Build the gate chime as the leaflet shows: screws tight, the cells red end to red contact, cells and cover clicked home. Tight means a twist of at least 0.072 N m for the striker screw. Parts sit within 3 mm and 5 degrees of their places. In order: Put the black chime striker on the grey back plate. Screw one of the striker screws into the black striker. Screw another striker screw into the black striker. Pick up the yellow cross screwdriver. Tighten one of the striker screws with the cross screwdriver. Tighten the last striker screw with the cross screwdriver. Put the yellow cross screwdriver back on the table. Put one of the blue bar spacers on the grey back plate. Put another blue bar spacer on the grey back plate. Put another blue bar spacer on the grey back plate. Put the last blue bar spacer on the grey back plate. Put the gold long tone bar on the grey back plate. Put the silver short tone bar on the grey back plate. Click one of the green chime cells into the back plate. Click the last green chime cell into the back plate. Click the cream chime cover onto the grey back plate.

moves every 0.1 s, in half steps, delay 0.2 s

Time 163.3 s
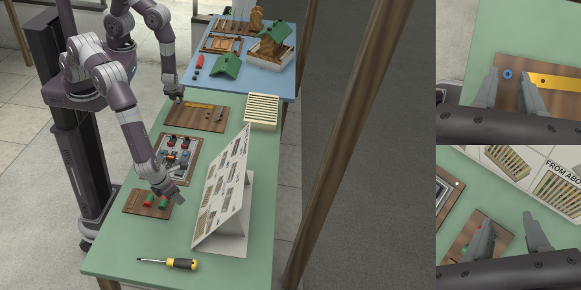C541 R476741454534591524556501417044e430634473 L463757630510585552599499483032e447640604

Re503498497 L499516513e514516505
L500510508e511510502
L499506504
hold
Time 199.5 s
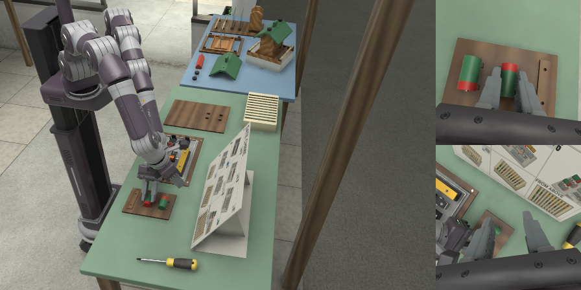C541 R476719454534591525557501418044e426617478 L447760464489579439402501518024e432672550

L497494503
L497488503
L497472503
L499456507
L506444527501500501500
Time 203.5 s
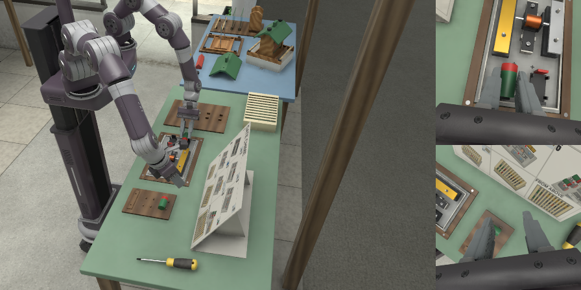C541 R476719454534591525557501418044e426617478 L478754550489579440402501519024e458645597

L499514501
L499512501
L497510503
L497510503
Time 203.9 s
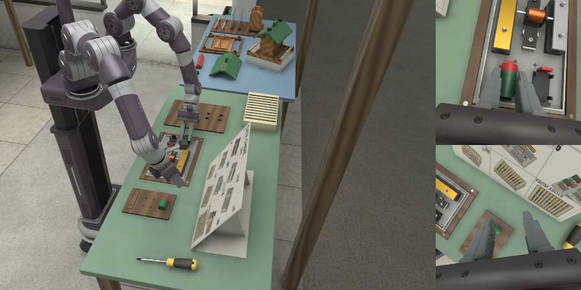C541 R476719454534591525557501418044e426617478 L478758550489579440402501519024e459648597

L497512503
hold
hold
hold
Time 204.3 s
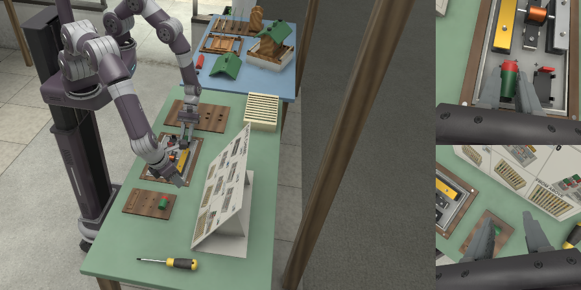C541 R476719454534591525557501418044e426617478 L478759550489578439402501519024e459650597

L497504503
L497504503500500500513
L497500503
L499494501
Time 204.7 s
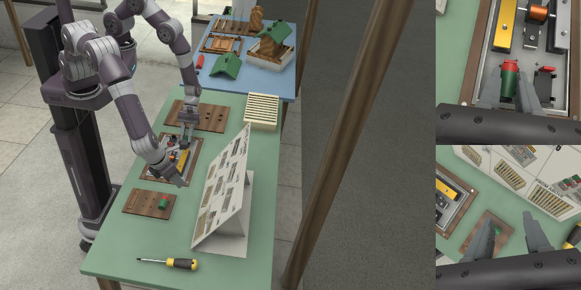C541 R476719454534591525557501418044e426617478 L478760550489579439402501519024e459651597

hold
hold
hold
hold
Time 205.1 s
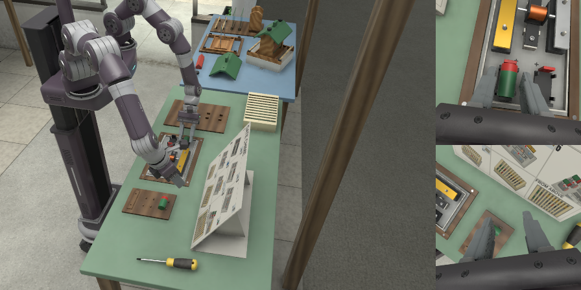C541 R476719454534591525557501418044e426617478 L478759550489579439402501519037e459650597

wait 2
L497490503
L497482503
L497476500
L497474497
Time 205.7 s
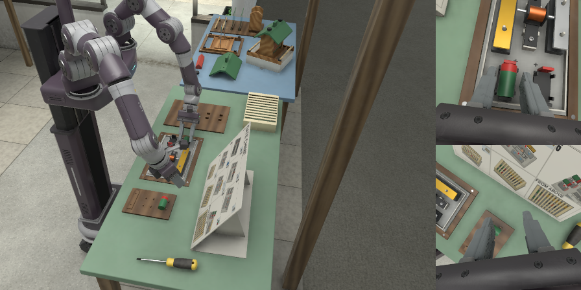C541 R476719454534591525557501418044e426617478 L478758550489579439402501519037e459650597

L497484494
L497494494
hold
hold
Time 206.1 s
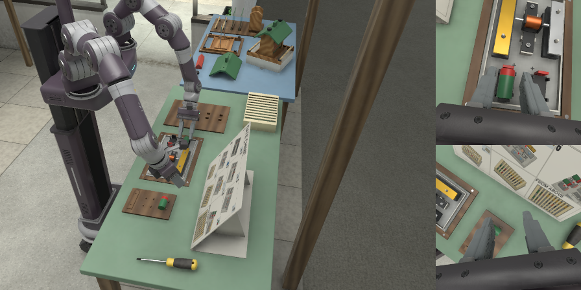C541 R476719454534591525557501418044e426617478 L477754549489579439402501519037e458646596

hold
L497502503500500500470
L497508503
L497512500
L499512499
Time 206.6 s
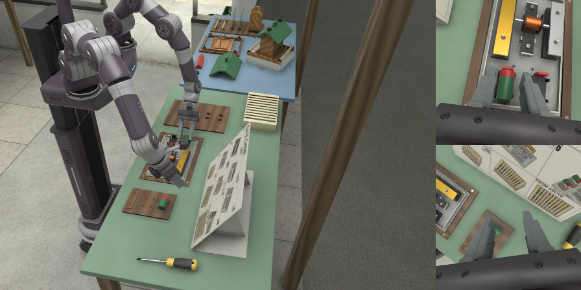C541 R476719454534591525557501418044e426617478 L477755549489579439402501519033e458646596

L497516497
L496518496
L496520496
L496522496
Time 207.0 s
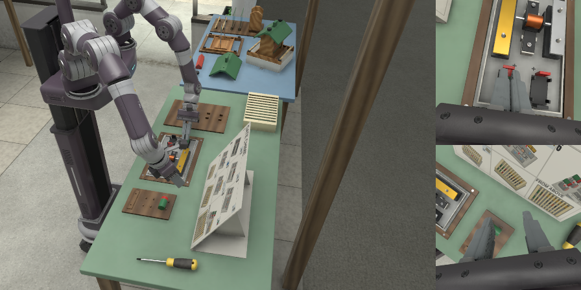C541 R476719454534591525557501418044e426617478 L477756549489578439402501519005e459648596

hold
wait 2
L496520496
L497514497
L496508499
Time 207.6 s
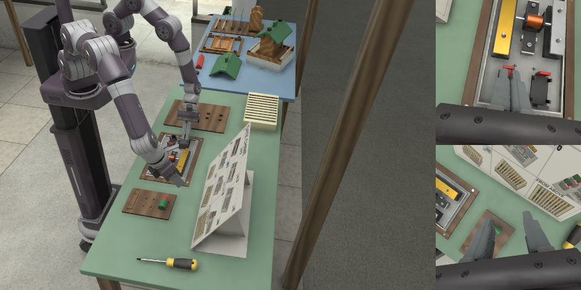C541 R475719454534591524557501418044e426617478 L477756549489578439402501519005e459648596

L496500502
L497492503
L497490503
hold
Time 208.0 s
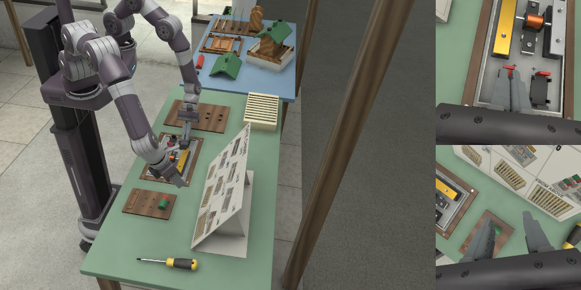C541 R476719454534591525557501418044e426617478 L477756549489579439402501519005e459647596

hold
hold
L499500501500500500524
hold
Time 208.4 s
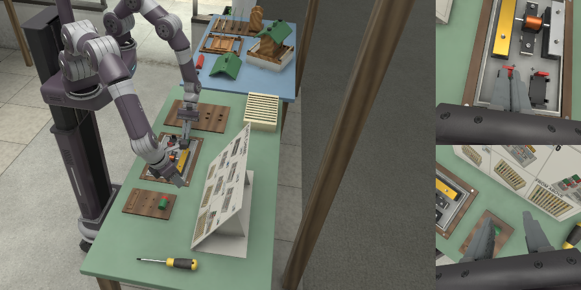C541 R476719454534591525557501418044e426617478 L477755549489579439402501519005e458646596

hold
hold
hold
L500500508
L502504513
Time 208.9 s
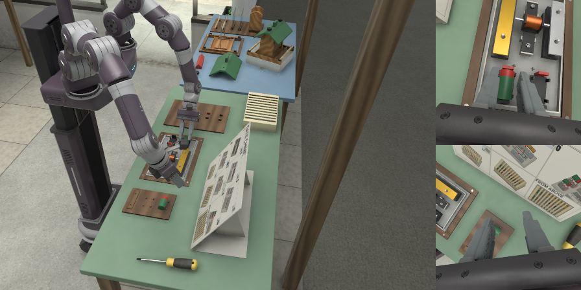C541 R476719454534591525557501418044e426617478 L477755549489579439402501519029e458646596

L502510510
L499516504
L499516501
L499512501
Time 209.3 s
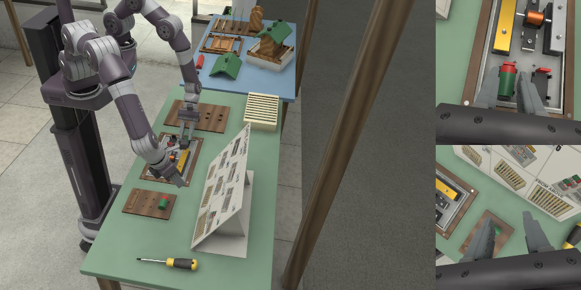C541 R476719454534591525557501418044e426617478 L478757550489579439402500519029e459647597

L499508501
L497504503
hold
L500500503
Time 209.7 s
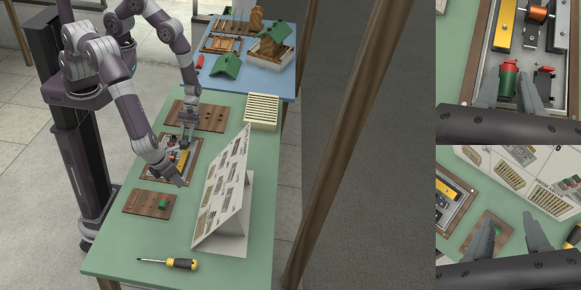C541 R476719454534591525557501418044e426617478 L478759550489579439402500519029e459650597

hold
hold
L499498501500500500497
hold
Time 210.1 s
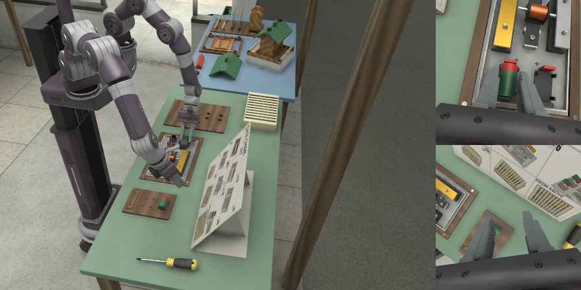C541 R476719454534591525557501418044e426617478 L478760550489579439402501519029e459651597

L497498503500500500497
hold
hold
hold
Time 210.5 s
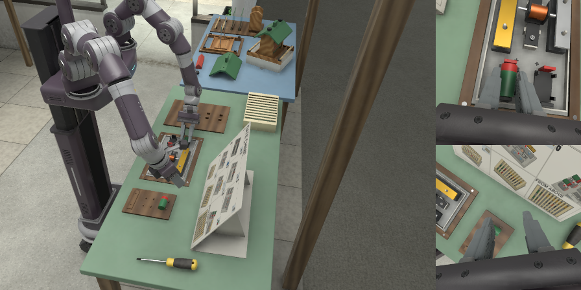C541 R476719454534591525557501418044e426617478 L478760550489579439402500519025e459651597

hold
L497496503499500499496
L497494503499500499509
L499490501
hold
L499492501500500500509
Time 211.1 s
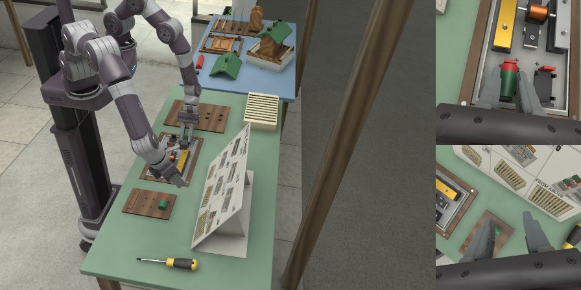C541 R476719454534591525557501418044e426617478 L478759550489579439402501519025e459650597

hold
hold
hold
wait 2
L500500503
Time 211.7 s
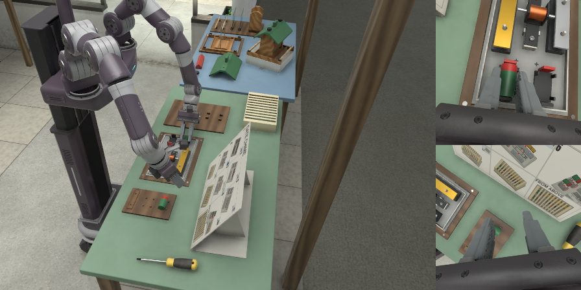C541 R476719454534591525557501418044e426617478 L478759550489579439402501519025e459649597

L500504503499502501500
hold
L499500501500500500509
hold
hold
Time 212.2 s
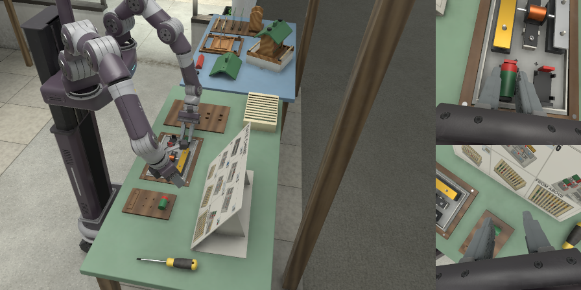C541 R476719454534591525557501418044e426617478 L478759550488578439402500520025e460650597

hold
hold
R497500506500500500497 L499498501500500500512
R495502512500502500500 L499490501
R493508523500514500500 L497474503
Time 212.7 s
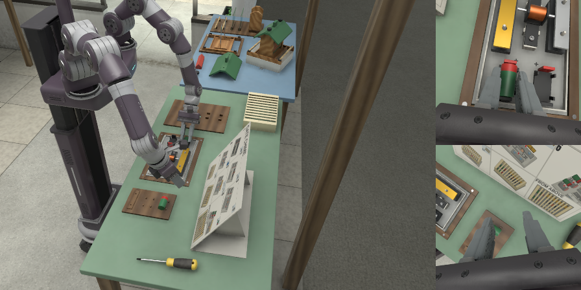C541 R476719454534591525557501418044e426617478 L478759550488579439402500519025e460650597

R489514536501530501500 L499458507501500499500
R488518543504558501500 L504434517507498498500
R486520542506584500500 L511418529514498496500
R486522539507596501500 L523430556520498496500
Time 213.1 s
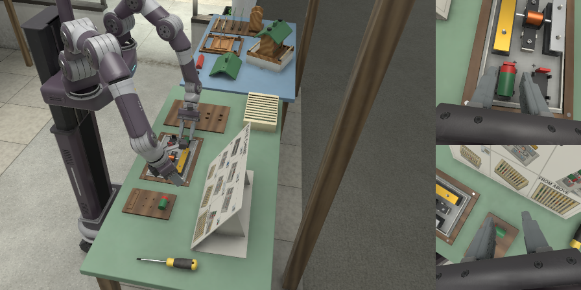C541 R475721458536591521548502412041e425616480 L478755551489579440402501519037e459646597

R483522536507598504500 L534456579522498496500
R483524536507596504500 L537482585521498498500
R483528536504596504500 L533496576517498499500
R480530534502594504500 L523502558511498499500
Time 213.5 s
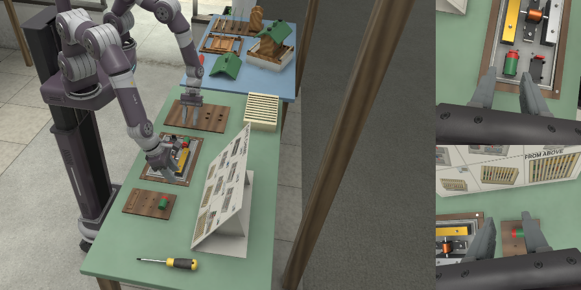C541 R472726466542591499484506402041e424613491 L483741561493586450401501517037e458629601

R476532532499592504500 L515502540507500498500
R474534525496586504500 L507502525
R475538518492580503500e519546539 L505500513
R478542507486580504500e549542520 L502500504
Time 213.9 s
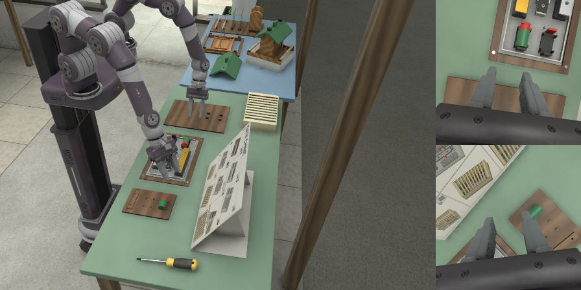C541 R469733472529592474424506435041e421620506 L488741574494590457401501516037e461627606

R481544494479578502500
R482548484479568502500e565554505
R481546480482554502500
R485540478489532501500
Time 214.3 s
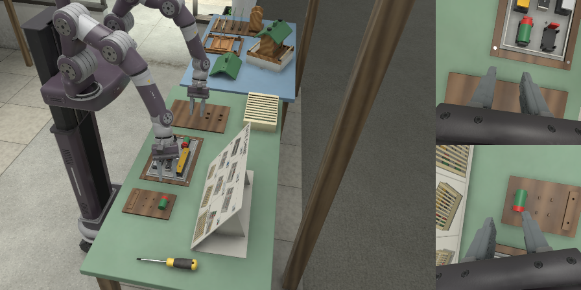C541 R464742474505589454401500488041e428631513 L489741575494591458401501516037e461628607

R491530481496514499500
R494516489499506499500
R497506494
R499502499
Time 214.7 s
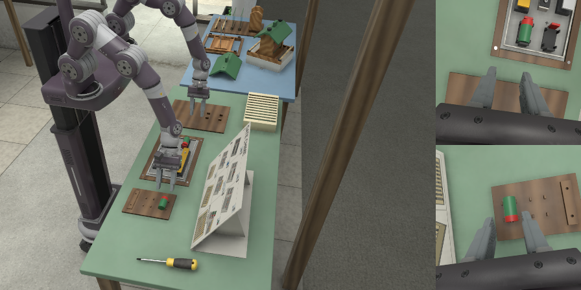C541 R462751469491584447401499515041e436641511 L489741575494591458401501516037e461627607

hold
hold
hold
R497502497
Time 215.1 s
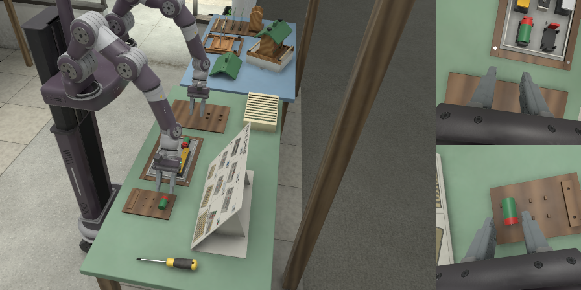C541 R462752469490584447401499517041e436642511 L489741575494591458401501516037e461627607

R495508493
R495516487
R495522485
R494526483
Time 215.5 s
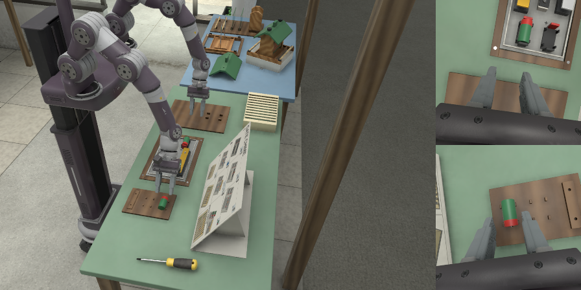C541 R461753467490584447401499517041e436643510 L489741575494591458401501516037e461627607

R492526482500502500500
R494522486
R495516490
R498508493
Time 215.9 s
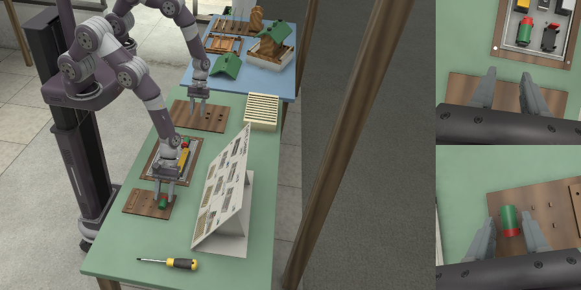C541 R460759464489584447402499518041e437648507 L489741575494591458401501516037e461627607

R497504497
hold
hold
hold
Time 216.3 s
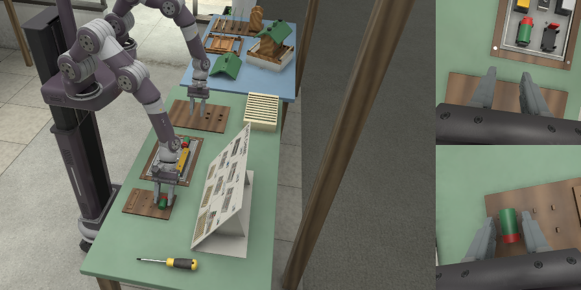C541 R460761462489584447402499518041e437651506 L489741575494591458401501516037e461627607

R499498501499500499475
hold
hold
hold
hold
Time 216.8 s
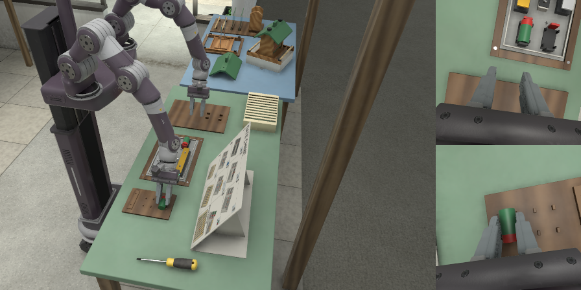C541 R460761462490584447402499517025e437651506 L489741575494591458401501516037e461627607

hold
R499494501
R499488501
R499474501
R497460506
R496444531506510497500
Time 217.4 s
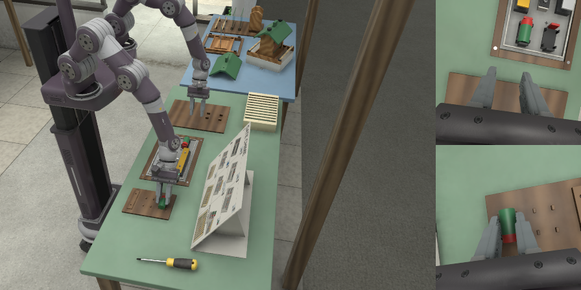C541 R460760462490584447402499517025e437650506 L489741575494591458401501516037e461627607

R496438558511526494500
R493452580518550492500
R492472590524572489500
R493486591524586489500
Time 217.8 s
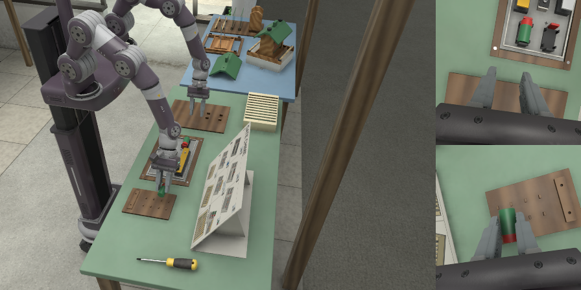C541 R459749470487587452405502530025e436639509 L489741575494591458401501516037e461627607

R494490584524590492500
R494494581522592493500
R494494578518592495500
R497494578517594496500
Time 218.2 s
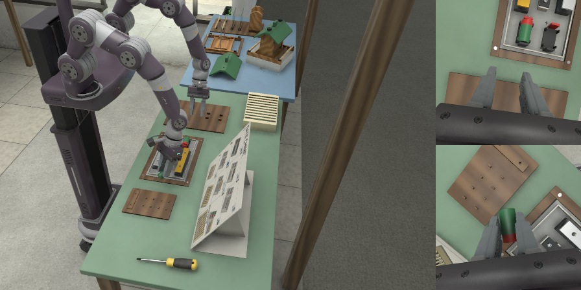C541 R458746488472594479440500580025e439633512 L489741575494591458401501516037e461627607

R498494577517596499500
R499496575516596501500
R499496575513596504500
R501496576514596505500
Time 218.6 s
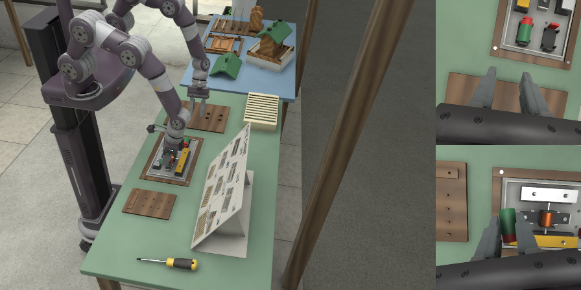C541 R458745505470595510504491600025e440631511 L489741575494591458401501516037e461627607

R502496578515596508500e484498499
R504496579513598509500e482498505
R504498582515598511500e481500512
R506498583515598513500e480500519
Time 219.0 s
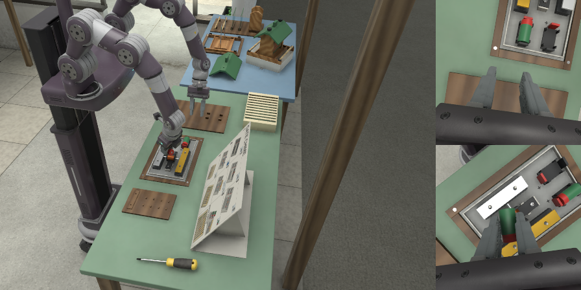C541 R459744521482592535567486573025e438630510 L489741575494591458401501516037e461627607

R504500588516596518500
R503504595516586518500
R502510596514572518500e495512547
R500522584511546515500e512520546
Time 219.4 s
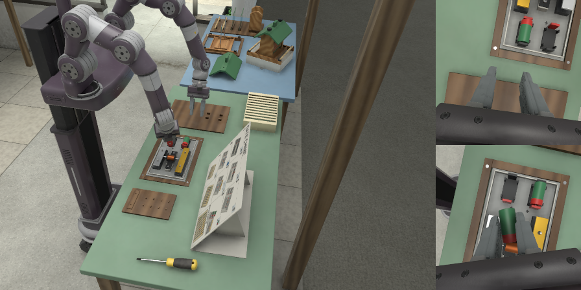C541 R460745539501587549599492511025e434630515 L489741575494591458401501516037e461627607

R498532565508522510500e523530537
R498534538e521532522
R498530514
R499520501
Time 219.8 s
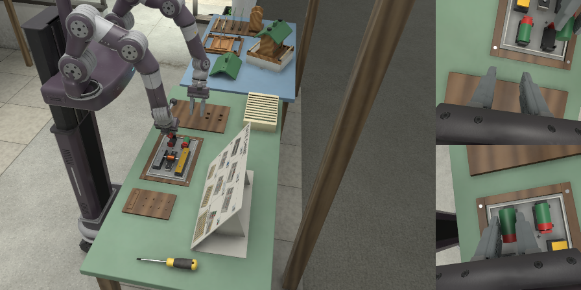C541 R460750555508585553599502483025e436634524 L489741576494591458401501516037e461627607

R497510500
hold
R497500500
hold
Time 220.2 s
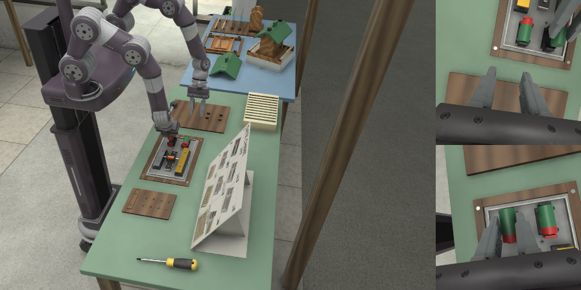C541 R460754556508584553598501483025e438638526 L489741575494591458401501516037e461627607

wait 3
R499498499
hold
hold
R497500500
hold
hold
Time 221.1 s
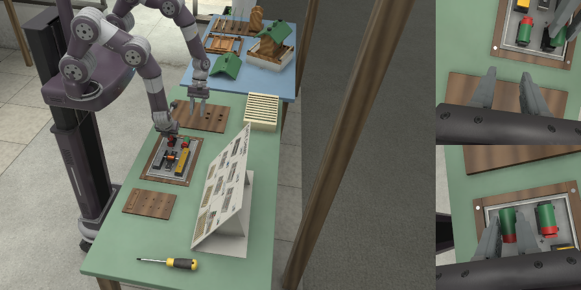C541 R460754556508584553598501483025e438638525 L489741575494591458401501516037e461627607

R499502501500502500500
R500508503
R499514501499502499500
R500516500
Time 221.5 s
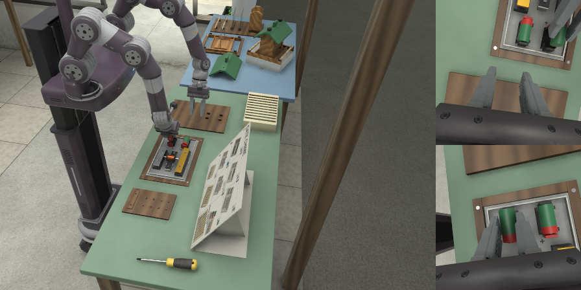C541 R460755556508584553598501482025e438639525 L489741575494591458401501516037e461627607

R497516500
R499514499
R497512500
R497512500
